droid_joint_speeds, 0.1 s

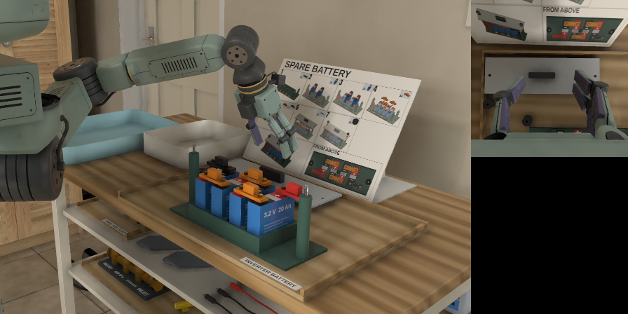R joints -52 99 72 109 97 90 -58, 779 -28 121, 44 -1 -90, 0 -100 1, 86. Torso joints 605. Base. Camera -85 -820 471, 65 69 -31, 73 -68 2

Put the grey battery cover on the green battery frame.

[-0.06, -0.13, 0.16, 0.01, 0.15, -0.14, 0.06, 0.29, 0.001, 0.000, 0.000, 0.00]
